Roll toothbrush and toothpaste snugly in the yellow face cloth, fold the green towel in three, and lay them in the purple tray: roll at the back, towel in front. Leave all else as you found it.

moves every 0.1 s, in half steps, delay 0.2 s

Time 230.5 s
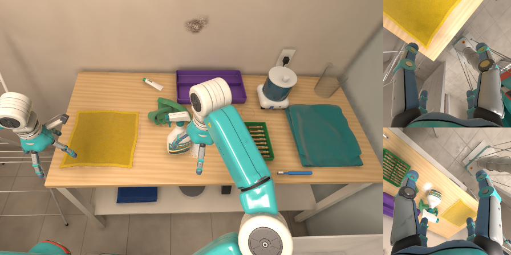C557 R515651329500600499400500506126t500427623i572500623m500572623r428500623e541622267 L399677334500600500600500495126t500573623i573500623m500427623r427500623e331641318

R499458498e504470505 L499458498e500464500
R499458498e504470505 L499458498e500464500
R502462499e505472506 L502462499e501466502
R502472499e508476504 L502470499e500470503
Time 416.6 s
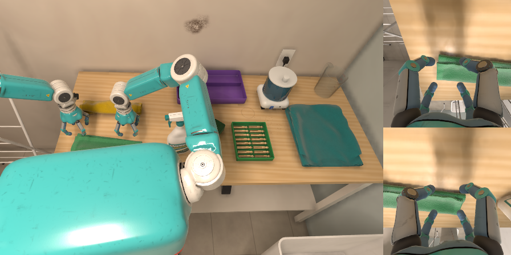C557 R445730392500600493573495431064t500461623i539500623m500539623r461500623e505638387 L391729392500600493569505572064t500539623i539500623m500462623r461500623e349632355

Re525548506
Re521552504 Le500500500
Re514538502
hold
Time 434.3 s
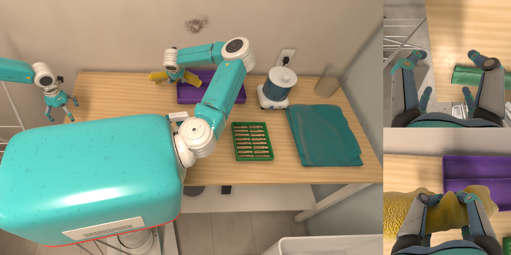C557 R496714461509587548576525440023t500485622i517500623m500522621r476500620e546632403 L376718404500600500568500573100t500557623i556500623m500444623r444500623e334621364

R586500537512498499500
R589504540512500499500
R586508540512500499500e527506482
R584510541512500499500e522508486
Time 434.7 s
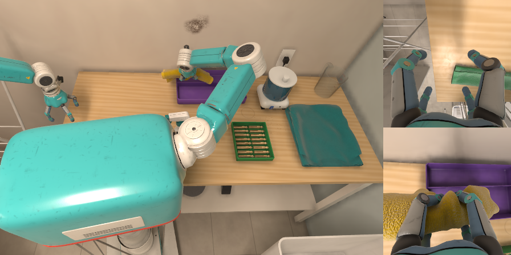C557 R509714466510585552576527441023t500485622i517500623m500522621r476500620e555633399 L376718404500600500568500573100t500557623i556500623m500444623r444500623e334621364

R579506540510500500500
R574506537509500498500t500515492
R562506531507500500500
R543504520506500501500
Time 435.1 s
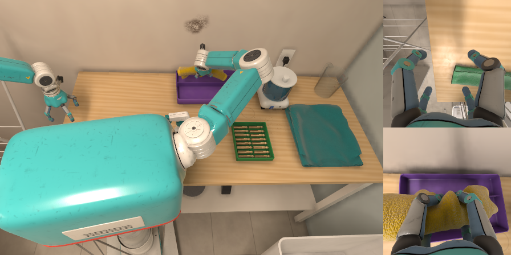C557 R528716476511580558576531443023t500485622i517500623m500522621r476500620e560635395 L376718404500600500568500573100t500557623i556500623m500444623r444500623e334621364

R527500512504500499500m500479490
Ri475500486
R503496500
Rm500479491
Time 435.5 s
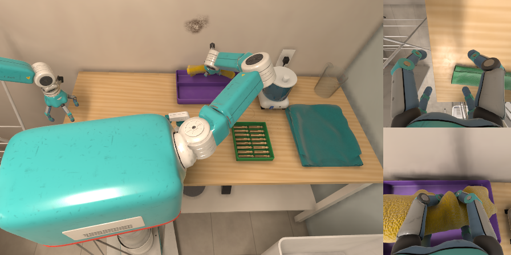C557 R540718482511578562577533445023t500486622i517500623m500522621r476500620e562638394 L376718404500600500568500573100t500557623i556500623m500444623r444500623e334621364

hold
R500496497
hold
hold
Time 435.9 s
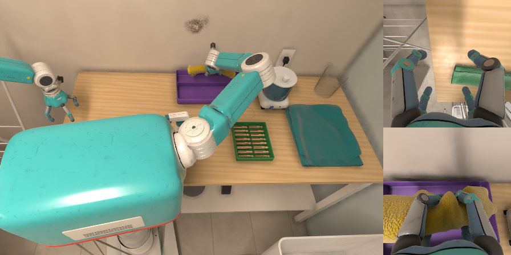C557 R541718483511578562577533445022t500486622i517500623m500522621r477500620e562638394 L376718404500600500568500573100t500557623i556500623m500444623r444500623e334621364

hold
hold
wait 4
R501504502501500502500
R501516504
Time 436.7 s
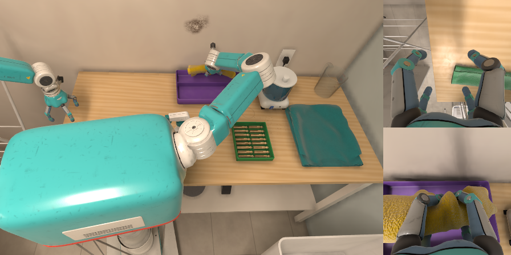C557 R541718482511578562577533445022t500486622i517500623m500522621r477500620e562638394 L376718404500600500568500573100t500557623i556500623m500444623r444500623e334621364

R500532510504500502500
R498542514505500504500
R499546516504502505500
R498546517503500508500
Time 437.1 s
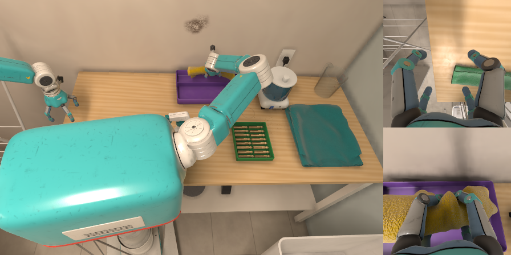C557 R541722484510577563576534445022t500486622i517500623m500522621r477500620e561641396 L376718404500600500568500573100t500557623i556500623m500444623r444500623e334621364

R498542517503498508500
R498536514502496509500e481526515
R497528512499496508500r512500496
R497522510499498508500
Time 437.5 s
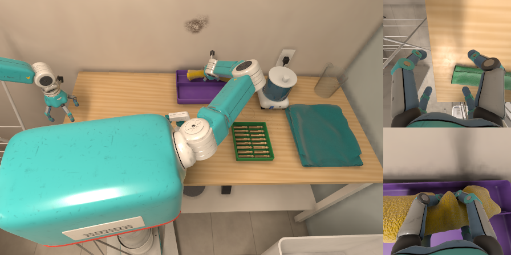C557 R540734488506577564575539446022t500486622i517500623m500521621r477500620e557649399 L376718404500600500568500573100t500557623i556500623m500444623r444500623e334621364

R498516504
R500508503500498503500
hold
R502500499501500502500
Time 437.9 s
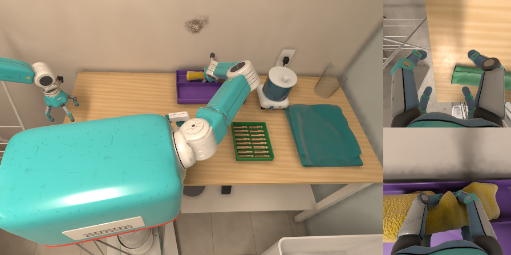C557 R539739490502577563573542447022t500486622i517500623m500521621r477500620e554653401 L376718404500600500568500573100t500557623i556500623m500444623r444500623e334621364

hold
hold
R502498499500500500500i476500487
R502496499500502500500t500505497i487500493m500488496r504500499
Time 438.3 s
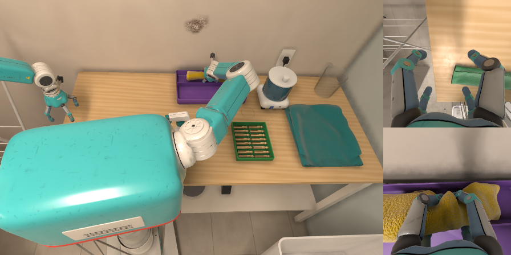C557 R539739490501578563573543447022t500486622i517500623m500521621r477500620e553653401 L376718404500600500568500573100t500557623i556500623m500444623r444500623e334621364

R503494500t500486501i508500499m500506501r491500502
R504492502503504500500t500474501i523500500m500519502r482500503
R504490502t500473500i525500499m500521501r481500502
R504490499502504499500i523500499m500519500r484500501
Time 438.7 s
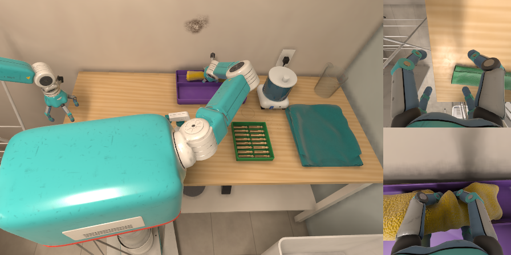C557 R540739490501578563573542446028t500482623i520500623m500524622r475500621e553653401 L376718404500600500568500573100t500557623i556500623m500444623r444500623e334621364

R504488499502504499500t500494499i510500499m500514499
R503490500503504500500i502500500m500510499r498500500
R503490500t500501500r501500500
R502490499i498500501m500502500r502500500
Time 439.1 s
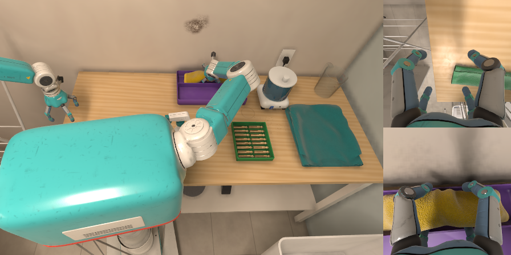C557 R541738491504577564571543444075t500456623i545500623m500544623r455500623e554653401 L376718404500600500568500573100t500557623i556500623m500444623r444500623e334621364

R502490499r503500500
R502490499m500495500
R502490499500500503500m500494501
Rm500494501r502500500
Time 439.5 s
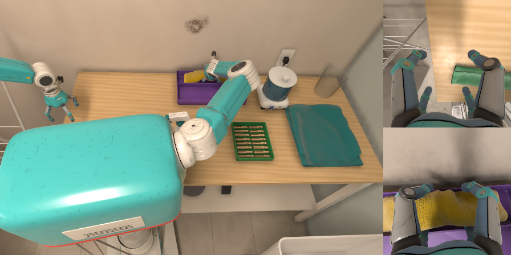C557 R541736491504577564571543444079t500457623i543500623m500549623r456500623e554652401 L376718404500600500568500573100t500557623i556500623m500444623r444500623e334621364

R502490499r502500500
R500488497m500498500
R501480494498498501500
R500470490498496501500
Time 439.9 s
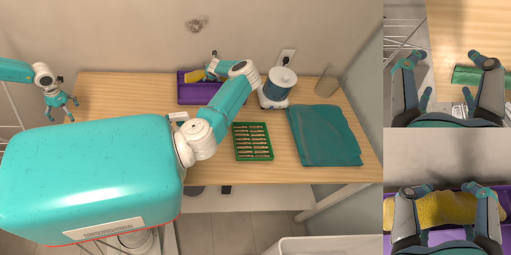C557 R541735491503577564570544444073t500457623i543500623m500544623r457500623e555651401 L376718404500600500568500573100t500557623i556500623m500444623r444500623e334621364

R501456482496494501500
R503444475494492502500
R503450478494494502500r499500500
R501466484496496501500
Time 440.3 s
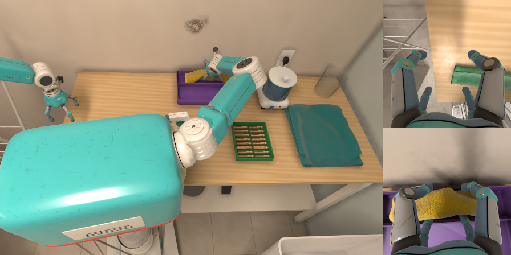C557 R541730490501578563571543445073t500457623i543500623m500543623r458500623e557646399 L376718404500600500568500573100t500557623i556500623m500444623r444500623e334621364

R500482493
hold
hold
hold
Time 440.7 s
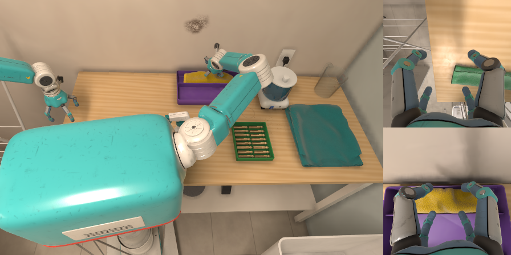C557 R541722486498580560573542446073t500457623i543500623m500543623r457500623e561641396 L376718404500600500568500573100t500557623i556500623m500444623r444500623e334621364

hold
R490494490498500501500t500492500i509500500m500508500r491500500 L510500490500502500500
R475490481496500501500t500486500i514500500m500514500r486500500 L519502478500504500500
R454484467494500499500 L535506460502508499500
R440482455492500499500e496474498 L547512446503510500500
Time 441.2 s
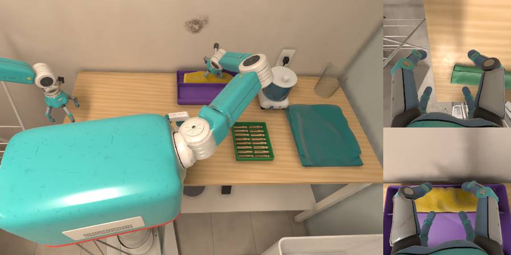C557 R540722485498580559573542446081t500453623i547500624m500547623r453500623e561640396 L378718403500600500569500573100t500557623i556500623m500444623r444500623e334621364

R439480456493500500500t500498500e493474500 L547512449503510500500
R445484461493500500500 L540508457503508500500
R450486465493500500500 L536508462502506499500e525494513
R453486465493500500500 L533508464500506500500e528494514
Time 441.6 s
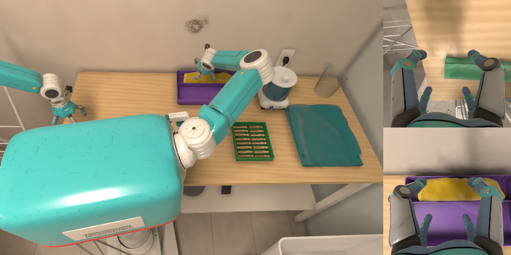C557 R529719478498583556573539444100t500443623i556500624m500556623r444500623e560636395 L386721394500600502573499568100t500557623i556500623m500444623r444500623e338620366

R452484466493500500500 L527506469500506500500
R450484465492500499500 L521504474500506500500
R450484465493500498500 L517502479502504499500
R452486464494500499500 L515502481
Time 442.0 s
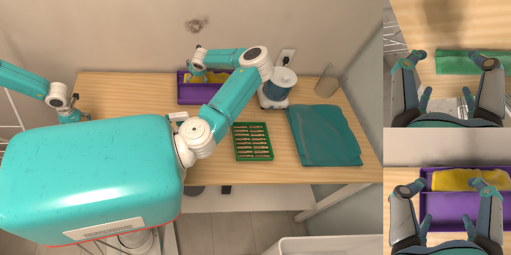C557 R517716470498586551573536441100t500443623i556500623m500557623r443500623e559633395 L393723387500600502576498564100t500557623i556500623m500444623r444500623e344619369

R453486465493500500500 L513500487500502500500
R450486465493500500500e480484510
R450486465493500500500 L502498496
R452486464493500500500 L501500494
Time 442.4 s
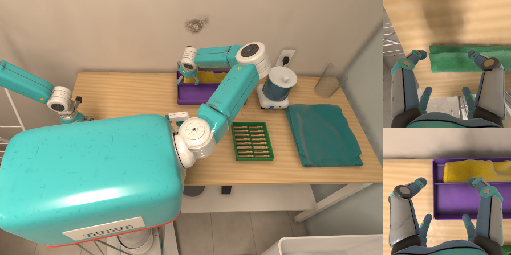C557 R506714462499589546573533440100t500443623i556500623m500557623r443500623e556631397 L396724384500600503578498563100t500557623i556500623m500444623r444500623e346619370

R454490462493500500500
R455492461493500500500
R455494461493500500500
R454494462494500499500
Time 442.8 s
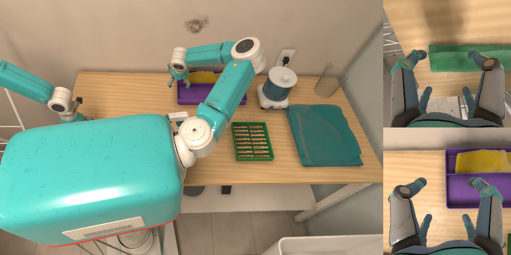C557 R496712455498591542573530438100t500443623i556500623m500557623r443500623e552628399 L397724383500600503578498563100t500557623i556500623m500444623r444500623e346619371

R454496460493502498500e468492514
R454500457492502499500e470492513
R457500457493502500500e470496513
R457500457493502500500e470498513
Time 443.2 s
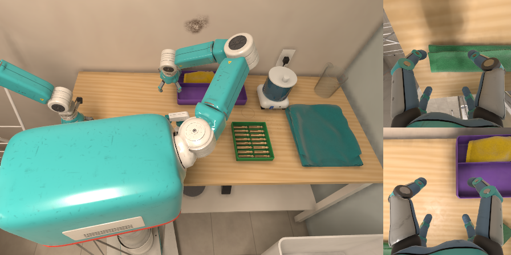C557 R487711447499593538572527436100t500443623i556500623m500557623r443500623e546627402 L397724383500600503578498563100t500557623i556500623m500444623r444500623e346619371

R457502457493502500500e465500514
R457504457493502500500
R456502458493502500500
R456500458493502500500
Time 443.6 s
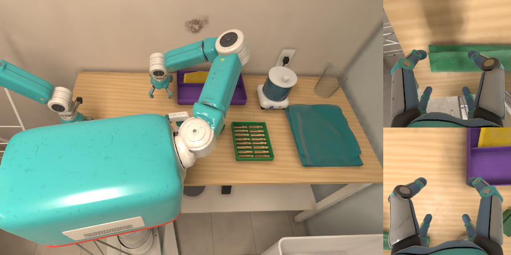C557 R476712437500595532571523434100t500443623i556500623m500557623r443500623e539626405 L397724383501600503578498563100t500557623i556500623m500444623r444500623e346619370

R457502457493502500500
R457502457493502500500
R457502457493502500500
R459502456493502500500e456500508
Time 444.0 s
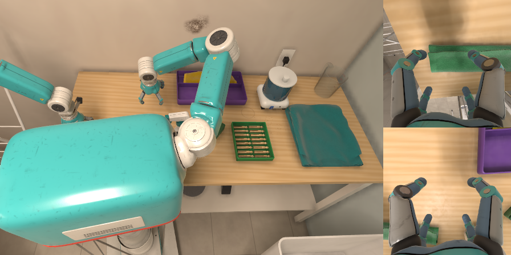C557 R467713428500596527570519431100t500443623i556500623m500557623r443500623e531627407 L397724383501600503578498563100t500557623i556500623m500444623r444500623e346619371

R459504456493502500500
R463504455494502499500
R465506454493502500500
R465506451493502500500
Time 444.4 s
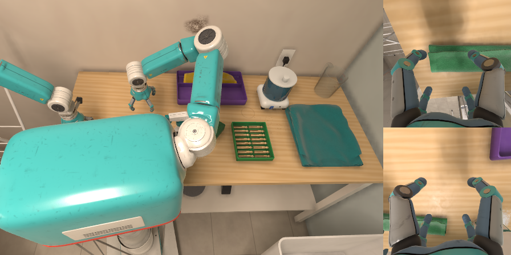C557 R458715419500598521569515429100t500443623i556500623m500557623r443500623e522627409 L397724383501600503578498563100t500557623i556500623m500444623r444500623e346619371

R462512431490504500500
R459520410487506500500
R465526398487506500500e438520502
R474526397488506501500
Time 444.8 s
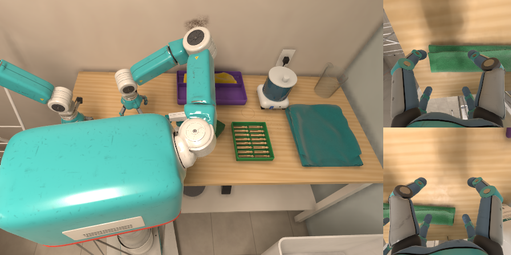C557 R451717408501599516568512427100t500443623i556500623m500557623r443500623e513630411 L397724383500600503578498563100t500557623i556500623m500444623r444500623e346619371

R480524405488506501500
R485520418491504502500
R489516443493504500500
R492510463
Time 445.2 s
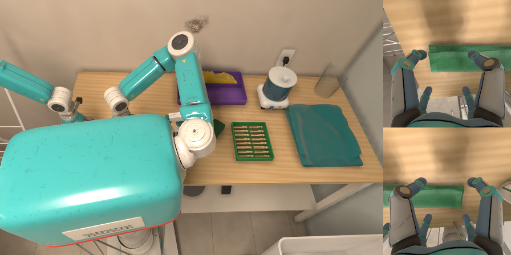C557 R444722387501600507564505423100t500443623i556500623m500557623r443500623e501635411 L397724383501600503578498563100t500557623i556500623m500444623r444500623e346619370

R495502481
R500498493498500501500
hold
R502498499
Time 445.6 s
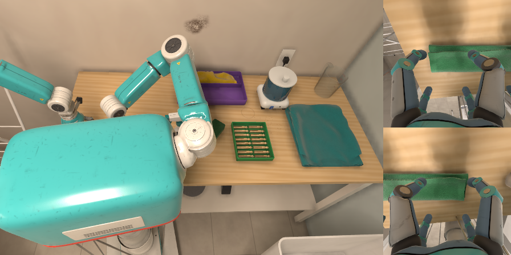C557 R442725378501600504563503422100t500443623i556500623m500557623r443500623e496638410 L397724383501600503578498563100t500557623i556500623m500444623r444500623e346619370

R502500499 L500500500
R502510499 L502510499
R500524497497500500500 L500524497
R500542497496500501500 L500542497498500501500
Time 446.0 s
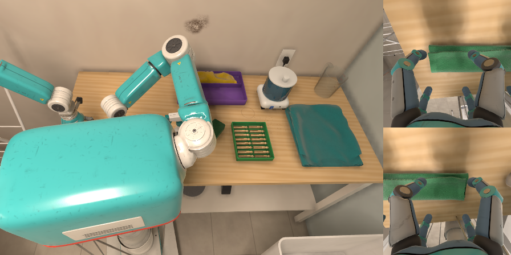C557 R443726378500600503562502422100t500443623i556500623m500557623r443500623e497639411 L397725383501600503578498563100t500557623i556500623m500444623r444500623e346620370

R499554498496500501500 L500556497496500501500
R500554500 L500556497
R500548497e491532502 L499548498497500500500e515538516
R500540497 L500540497e515532513
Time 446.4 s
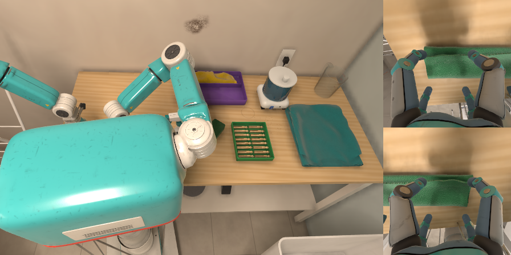C557 R443736378500600500562500422100t500443623i556500623m500557623r443500623e496646411 L397735383500600501578500563100t500557623i556500623m500444623r444500623e348627374

R500532500 L502532499e510530510
R502524499 L500524500e505524506
R500514497 L499514498e502516503
R502508499 L499508496e501510502
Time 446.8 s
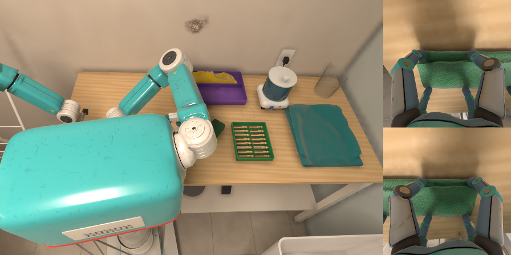C557 R443744378500600500562500422100t500443623i557500623m500557623r443500623e494652411 L397744383500600500578500563100t500557623i557500623m500444623r444500623e350634377

Le500506500
hold
R502500499m500499500 Lm500499500
hold
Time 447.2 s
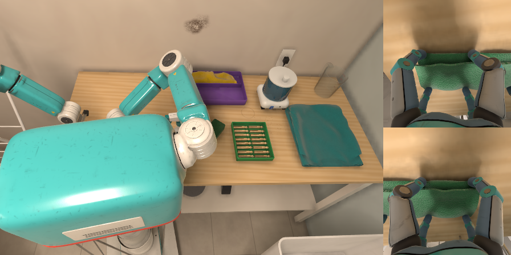C557 R442746378500600500562501422101t500443623i557500623m500557623r443500623e494654411 L397745383500600499578500563100t500557623i557500623m500444623r443500623e351636377

Rt500501501 Lr500500501
Rt500506501i496500500m500495500r505500500 Lt500495500i496500500m500505500r505500500
R500500500t500505500 L502498499i495500500r506500500
R497498500i496500500m500494500r505500500 Lt500495500i495500500m500506500
Ri495500500m500494501r506500501 L503498500i495500500m500506500r506500500
R500498500500500500500t500501500i495500500m500494500r506500500 Li495500500m500506500r506500500
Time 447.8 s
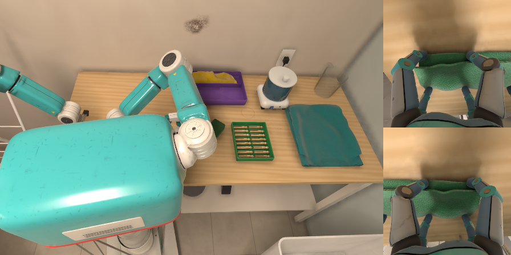C557 R442746378500600500562500422094t500447623i555500623m500554623r445500623e494654411 L397745383500600499578500563094t500554623i554500623m500446623r446500623e351636377

Rt500502500i495500500m500495500r506500500 Lt500498500i495500500m500506501r506500501
Rt500503500i495500500m500495500 Lt500497500i495500500m500506501r506500501
Rt500503500i495500500m500495500r506500500 Lt500497500i495500500m500506500
Rt500503500i495500500m500495500 Lt500497500i495500500m500505500
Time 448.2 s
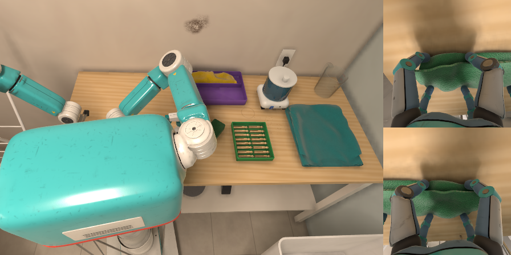C557 R442745378499600500562500422087t500449623i550500623m500549623r448500623e494654411 L397745383500600499578500563087t500551623i549500623m500451623r449500623e351636377

R500498500t500503500i495500500m500495500r506500500 L500498500t500497500i495500500m500505500r505500500
Rt500503500i495500500m500495500r506500500 Lt500497500i495500500m500505500
Rt500504500i495500500m500495500 Lt500496500i495500500m500505500r505500500
Rt500504500i495500500m500495500r506500501 Lt500495500i495500500m500505500r505500500
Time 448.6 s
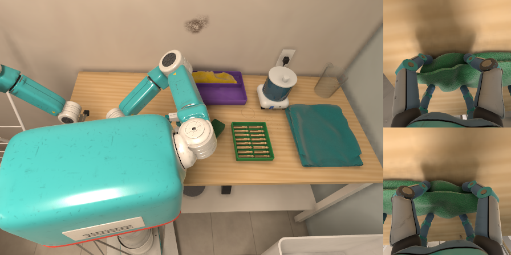C557 R442745378500600500562500422079t500452623i544500623m500544623r451500623e494654411 L397745383500600499578500563080t500548623i543500623m500455623r450500623e351636377

Rt500505500i495500500m500495500 Lt500495500i495500500m500505500r505500500
Rt500505500i495500500m500495500r505500500 L500498500t500495500i495500500m500505500r505500500
R499498498t500505500i495500500m500495500r505500500 Lt500495500i495500500m500505500r505500500
Rt500505500i495500500m500495500r505500500 Lt500495500i495500500m500505500r505500500
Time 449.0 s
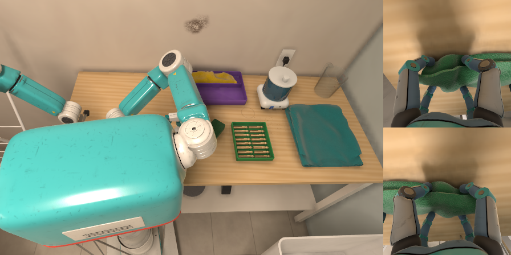C557 R442745378500600500562500422071t500455623i540500623m500540623r454500623e494654411 L397745383500600499578500563072t500544623i539500623m500459623r452500623e351636377

Rt500505500i495500500m500495500r505500500 Lt500495500i495500500m500505500r505500500
Rt500505500i495500500m500495500r505500500 Lt500495500i495500500m500505500r500500501
Rt500505500i495500500m500495500r505500500 L502498499t500495500i495500500m500505500r499500500
Rt500505500i494500500m500495500r505500500 Lt500495500i495500500m500505500
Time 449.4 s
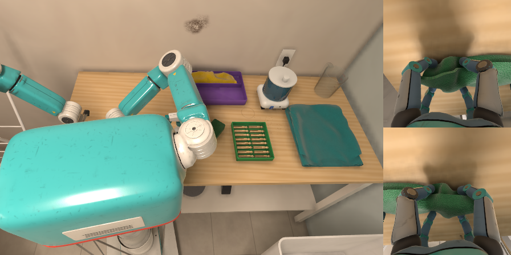C557 R442745378500600500562500422059t500461623i534500623m500534623r458500623e494654411 L398745383500600499578500563061t500538623i533500623m500464623r455500623e351636377

Rt500505500i494500500m500495500r505500500 Lt500495500i495500500m500505500
Rt500505500i494500500m500495500r505500500 Lt500494500i495500500m500505500
R499498498t500505500i494500500m500495500r506500500 Lt500494500i495500500m500505500
Rt500506500i494500500m500495500 Lt500494500i494500500m500505500
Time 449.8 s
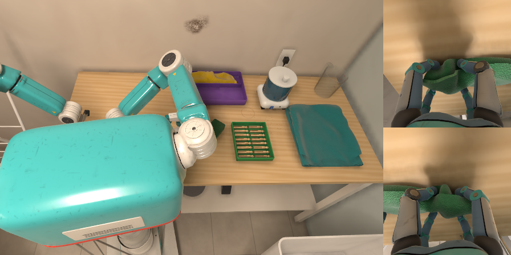C557 R442745378500600500562500422049t500467623i528500624m500529623r462500624e494654411 L398745383500600500578500563052t500533623i527500623m500468623r453500623e351636377

Rt500506500i494500500m500495500r506500500 Lt500494500i494500500m500505500
Rt500506500i493500500m500494500r506500500 Lt500494499i494500499m500505500
Rt500506499i493500499m500494499r506500499 Lt500493499i494500499m500505500
Rt500507499i492500499m500493499r507500499 Li494500500m500506500
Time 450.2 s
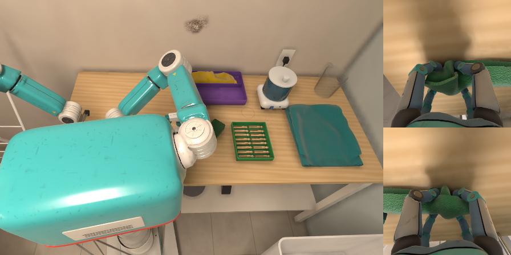C557 R441745378500600500562500422039t500472624i523500624m500525624r466500624e494654410 L398745383500600500578500563042t500527624i522500624m500472623r453500623e351636377

Rt500506499i492500498m500493499 Lt500495500i494500500m500506500
Rt500506500i497500499r506500500 Lt500495499i494500499m500506499
Rt500506500m500493499r506500500 Lt500494500i492500499m500507499
R502500499t500501499m500492499r506500500 Lt500494499m500507499
Rm500497499r507500500 Lt500498499i492500499m500507499
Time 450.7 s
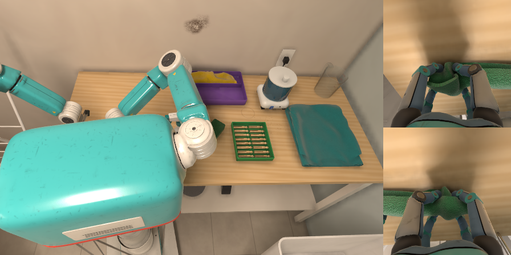C557 R441745378500600500562500422031t500477624i521500624m500521624r471500624e494654410 L398745383500600500578500563033t500522624i518500624m500476624r453500623e351636377

Rr508500499 Lt500492496i488500494m500511495r510500499
Rr509500499 Lt500483492i476500486m500523488r524500496
Rr509500499 Lt500476487i468500476m500532480r535500490
Rt500503499i495500498m500495498r506500498 Lt500478487i469500476m500531480r530500490
Rt500512496i482500492m500482492r518500492 L497498500501500502500i469500477m500530481
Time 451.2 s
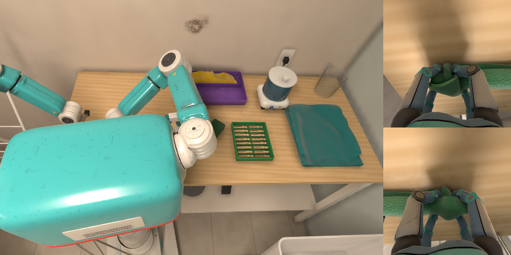C557 R441745378500600500563500422032t500476624i521500624m500521624r475500625e494654410 L398745383501600500578500563024t500517622i513500623m500480623r461500622e351636377

Rt500520490i471500483m500471483r529500483 Lr520500492
Rt500523487i467500478m500468478r534500478
Rm500469479r530500481
Rt500518490m500470480 Lr520500492
